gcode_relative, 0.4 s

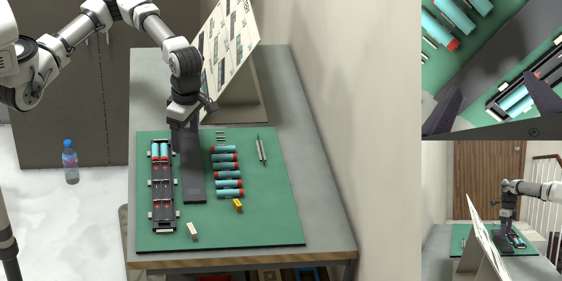R 597 -212 66, -1 -1 -100, -80 -61 1, 82. Camera 55 -1405 1115, 36 69 -63, 90 -44 2

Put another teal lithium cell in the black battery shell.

G91 G1 X70.4 Y-21.5 Z-1.0 A0.4 B0.0 C-44.8 S82.1
